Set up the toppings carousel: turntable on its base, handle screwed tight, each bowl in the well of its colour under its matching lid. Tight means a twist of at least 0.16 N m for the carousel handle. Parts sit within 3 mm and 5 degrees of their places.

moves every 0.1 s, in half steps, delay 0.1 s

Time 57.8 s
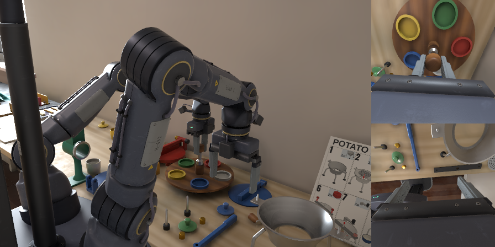C520 R533613446500600500575500434110e490526387 L517640554500600500581500559032e451560519

L497498503501606498500
L499498504501608498500
L499498504501606498500
L499498504500606497500
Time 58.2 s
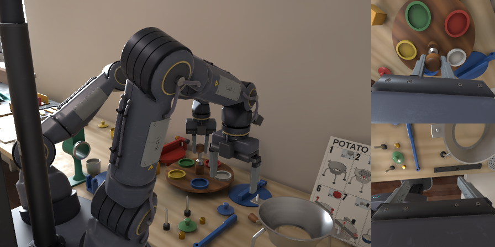C520 R533613446500600500575500434110e490526387 L517640554499600500600501493032e449560522

L500498503500606497500
L502498504500608497500
L502498504500608497500e489514522
L502498504500606497500
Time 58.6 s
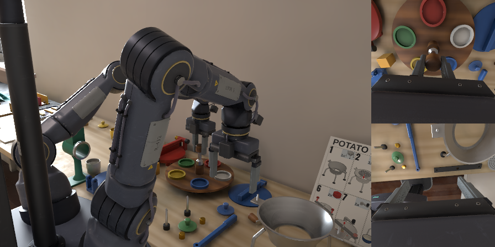C520 R533613446500600500575500434110e490526387 L517641554499600500557500418032e447562526

L503498503500608497500
L503498503500606497500
L503498503500608497500
L503498500498610496500
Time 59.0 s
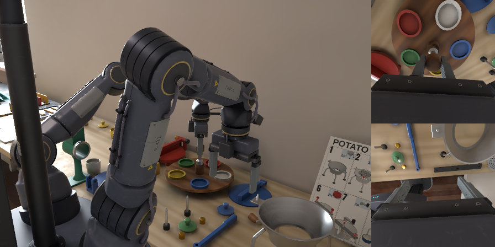C520 R533613446500600500575500434110e490526387 L517641554499600500481500402032e445564529

L503498500498610496500
L503498500498608499500
L503498500498608499500
L501498498498608499500
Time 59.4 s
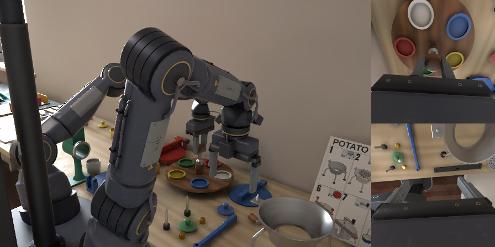C520 R533613446500600500575500434110e490526387 L517641555500600500422500438032e444565531

L501498498498608499500
L501498498500608500500e496520517
L500498497500606500500
L500498497500610500500
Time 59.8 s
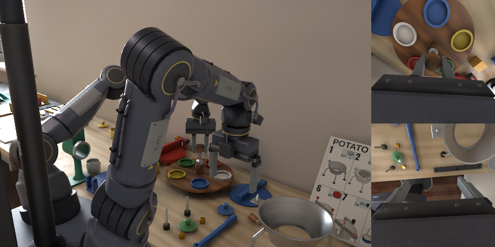C520 R533613446500600500575500434110e490526387 L517641555500600500402500522032e442569535

L500498497500610500500
L498498499500602500510
L498498499500562500509
L498498499500524500500
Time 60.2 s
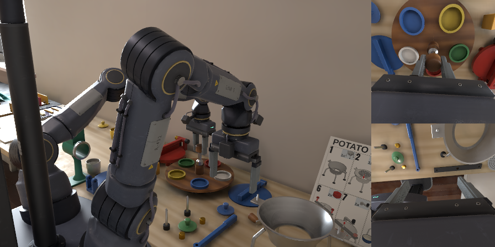C520 R533613446500600500575500434110e490526387 L517641555500600500438500578032e442571537

hold
hold
hold
hold
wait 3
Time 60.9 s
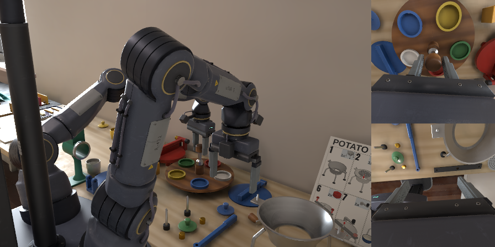C520 R533613446500600500575500434110e490526387 L518641554500600500439500579041e442571537

hold
L497498500500454500500
L497498500500408500500
L498498499500390500500
L497500497500392500500
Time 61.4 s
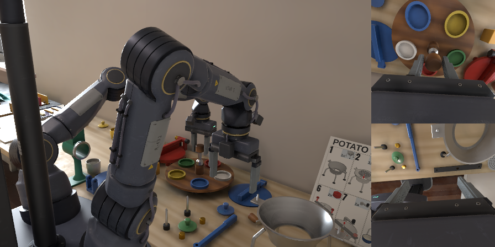C520 R533613446500600500575500434110e490526387 L518641555500600500411500546041e442570536

L497498497500392500500
L498498499500390500500
L497498500500388500500
L497498500500392500500e504496493
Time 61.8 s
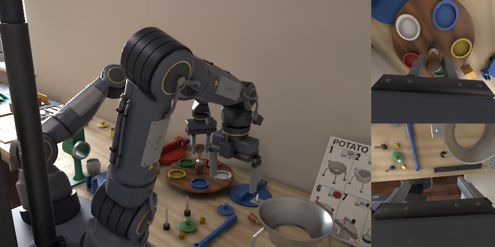C520 R533613446500600500575500434110e490526387 L517641554500600500406500467041e443567533

L498498499500392500500
L498500499500390500500
L498498499500390500500
L497498497500390500500
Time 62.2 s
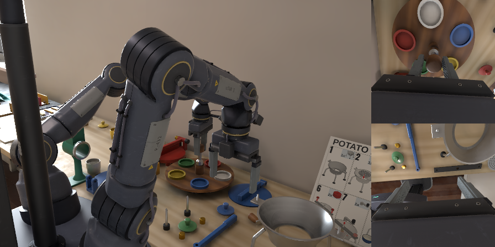C520 R533613446500600500575500434110e490526387 L518641554500600500469500405041e445565530

L497498500500390500500
L497498500500390500500
L497498500500394500500
L498498499500392500500
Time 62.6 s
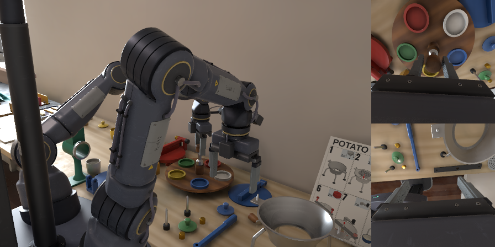C520 R533613446500600500575500434110e490526387 L517641555500600500538500408041e446563527

L498498499500388500500
L498498499500388500500
L497498497500390500500
L496498499500394500500e505496491
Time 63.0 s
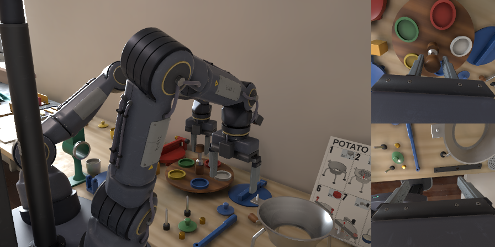C520 R533613446500600500575500434110e490526387 L518641554500600500597500475041e449561523

L497498500500412500500
L497500500500436500500
L498500499501466498500
hold
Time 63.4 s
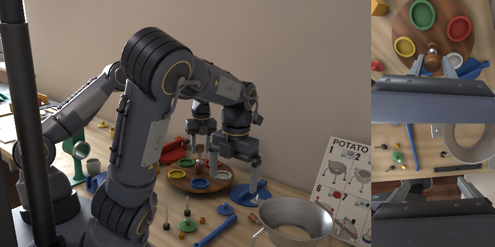C520 R533613446500600500575500434110e490526387 L517641555500600500598500522041e450560522

hold
L498498499500500500480
hold
hold
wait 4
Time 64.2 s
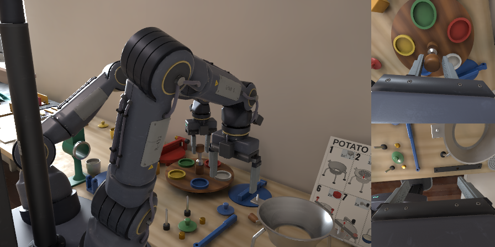C520 R533613446500600500575500434110e490526387 L518641554500600500597500524041e450560521

hold
hold
hold
L500498500498508499500
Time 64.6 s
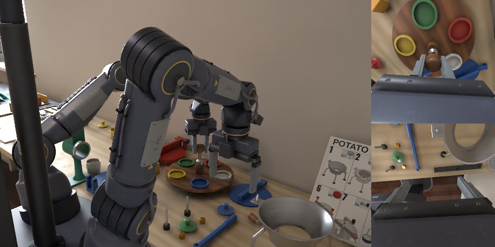C520 R533613446500600500575500434110e490526387 L517641554499600500597500524032e450560521

L500498500498544499500
L500498500501582498500
L500498500501602498500
L500498500498606499500
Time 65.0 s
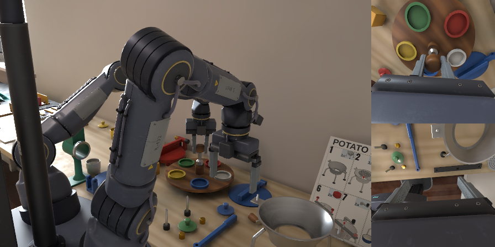C520 R533613446500600500575500434110e490526387 L517641554499600500600500493032e449561523

L500498500498606499500
L500498500500604497500
L500498500500608497500
L500498500500608497500
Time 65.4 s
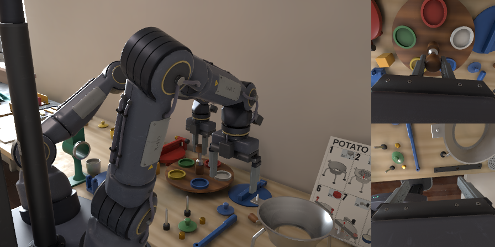C520 R533613446500600500575500434110e490526387 L517641554499600500559500419032e447562527

L500498500498606499500
L500498500498606499500
L500498500498606499500
L500498500498608499500
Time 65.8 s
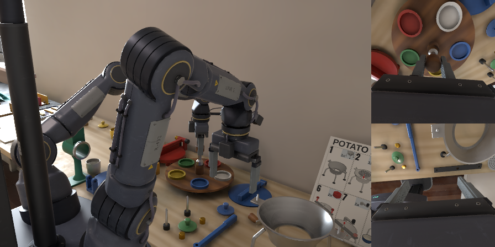C520 R533613446500600500575500434110e490526387 L517641554499600500485500401033e445564529

L499498502498610499500
L496500502501602498500e490514518
L496500505501566498500
L497500503501526498500
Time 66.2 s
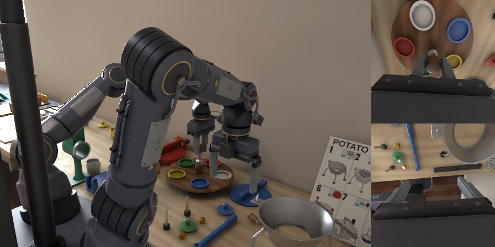C520 R533613446500600500575500434110e490526387 L517641554500600499427499431033e444566532

hold
hold
L497500503502502501524
hold
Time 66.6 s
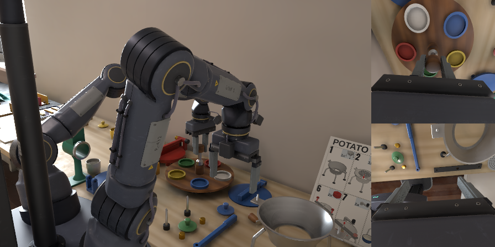C520 R533613446500600500575500434110e490526387 L517641554500600499421500439032e443566532

hold
hold
hold
hold
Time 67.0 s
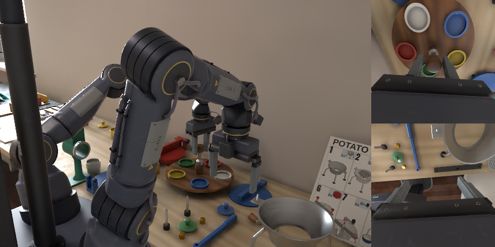C520 R533613446500600500575500434110e490526387 L518641554500600500420500440056e444567532

hold
hold
L497498500
L497494500
L497468500
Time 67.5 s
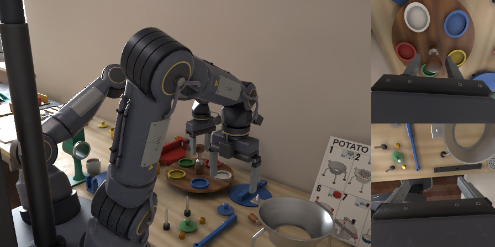C520 R533613446500600500575500434110e490526387 L517641555500600500420500440056e444567532

L494438498498500499500
L479420490491500492500
L460416485482502485528
L436428477474504481500
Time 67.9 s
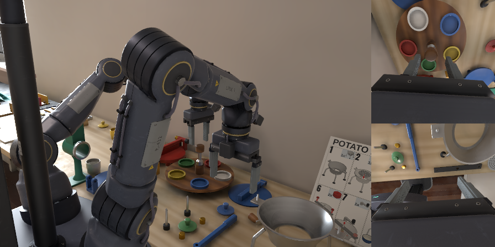C520 R533613446500600500575500434110e490526387 L514626553505600493420500440056e436559533

L417440472471504478500
L409448468470502480500
L409452465470502480500
L408452467468504479500
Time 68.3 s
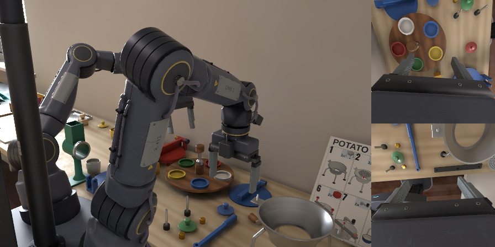C520 R533613446500600500575500434110e490526387 L495614546520594472419500442084e410548536

L408452467468504479500
L406450468470504480500
L408450470471504481500
L423458474476502485500
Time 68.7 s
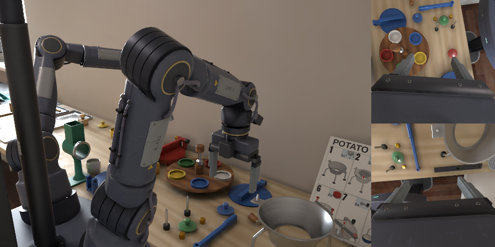C520 R533613446500600500575500434110e490526387 L478605541531584455417501444084e393544534

L444470479484502491500
L471484488490502497500
hold
hold
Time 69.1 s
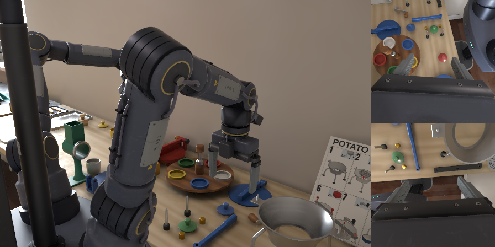C520 R533613446500600500575500434110e490526387 L468600538536576446417500445084e382541529

hold
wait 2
L498500496
hold
hold
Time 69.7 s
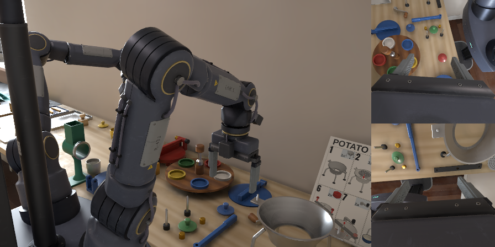C520 R533613446500600500575500434110e490526387 L468600537535576446417500445084e382541529

hold
B499502499
B498507496
B496515492
B493523489
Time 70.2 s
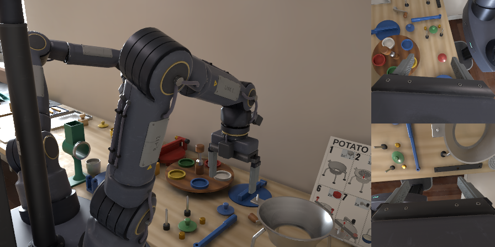C520 R532613446500600500575500433110e489526387 L468600537535577446416499445084e381541530

B490532485
B489538481
B487545477
B486550474
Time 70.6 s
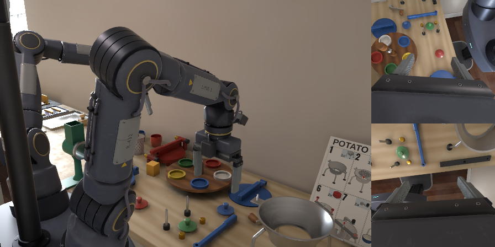C520 R520613447500600500572500430110e475526390 L460600541533577444414500449084e373541537

B484556472
B483560470
B482565468
B482567466
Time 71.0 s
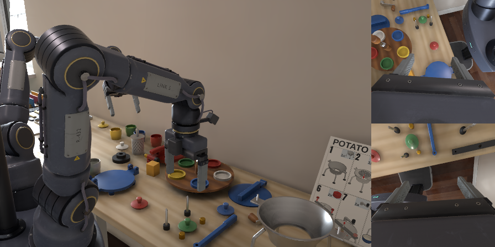C520 R496613450500600500564500424110e442526399 L446600550527577442410500457084e357541556

B481568466
B481567466
B481567466
B482567466
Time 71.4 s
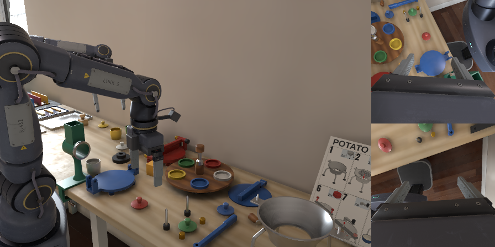C520 R470613457500600500556500417110e411526411 L431600561521576439406500467084e343541577

B482564468
B483561470
B484557471
B486552474
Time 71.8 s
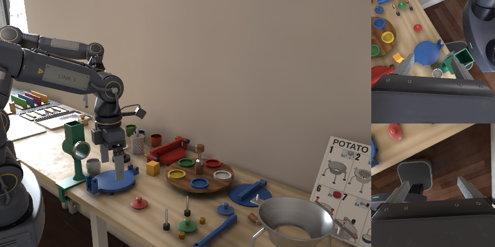C520 R447613465500600500548500412110e385526425 L418600573515576437403500476084e332541596

B487545477
B488540480
B490532484
B493525488
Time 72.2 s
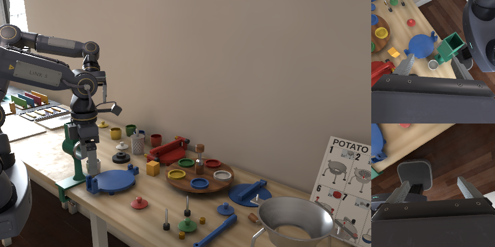C520 R433613472500600500543500410110e371526434 L410600581511576436402500482084e327541607

B495518491
B497509495
hold
hold
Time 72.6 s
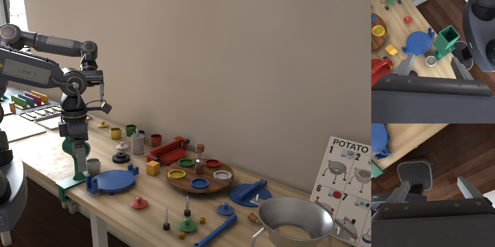C520 R427613475500600500540500408110e363526439 L407600585509576436401500485084e325541613

hold
hold
hold
L498534499
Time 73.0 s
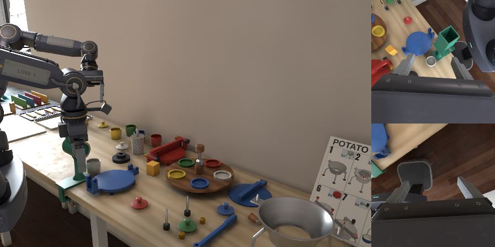C520 R427613475500600500540500408110e363526438 L407600584509576436401500485084e325541613

L498572499
L499598502
L497604503
L497610500
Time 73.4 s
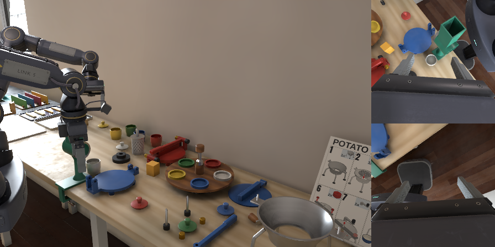C520 R427613475500600500540500408110e363526438 L407616585509576436401499485084e328547618

L497610500501500498500
L498608499
L497608500
L497588500
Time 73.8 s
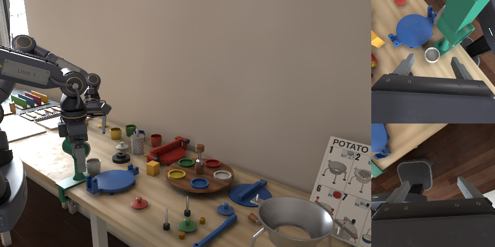C520 R427613475500600500540500408110e363526438 L407637585509576436401500485084e333554624

L497564500
L498534499
hold
hold
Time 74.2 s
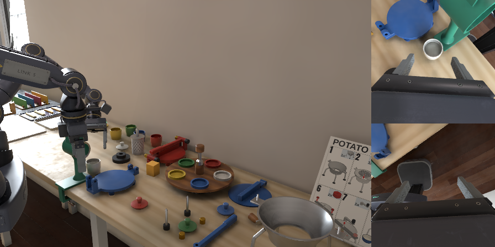C520 R427613475500600500540500408110e363526438 L407652585510576436401500485084e337562628

hold
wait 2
L500498500
hold
hold
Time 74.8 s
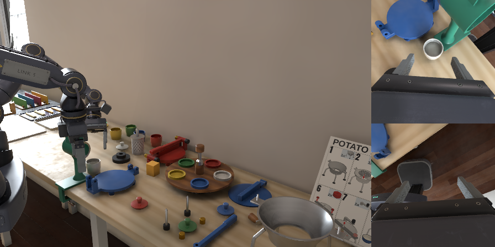C520 R427613475500600500540500408110e363526438 L407652585510577436401500485084e337562628

hold
L501520477
L505542457
L506552450
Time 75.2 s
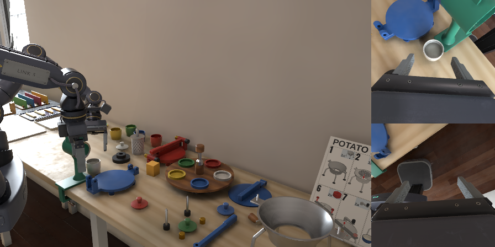C520 R427613475500600500540500408110e363526438 L407655582510576436401500485084e338563628

L505548454500500500469
L504538464
L502528476
L500514487
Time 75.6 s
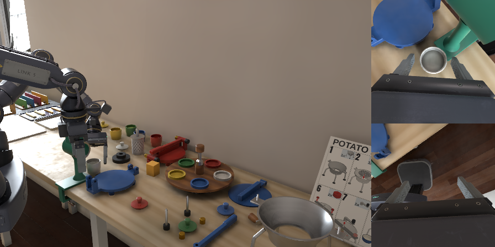C520 R427613475500600500540500408110e363526438 L409665573509576436401500485069e346570629

hold
L498500499
hold
L498500499500500500493
hold
hold
L498500499501500498504
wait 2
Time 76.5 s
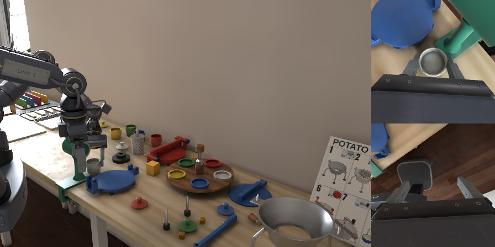C520 R427613475500600500540500408110e363526438 L409666572510576436401500485059e347570628

L510472506500492500500
L524446515500484500500
L537430521500476500500
L546426526500468500500
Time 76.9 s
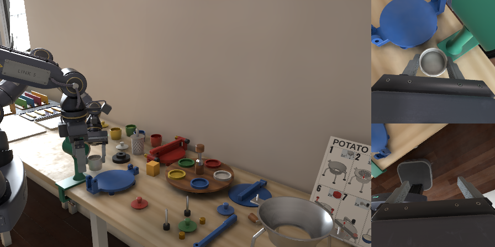C520 R427613475500600500540500408110e363526438 L411660574513577437402500479059e345566627

L549426526500464500500
L549426523498462499500
L546432517498464499500
L544434516500464500500
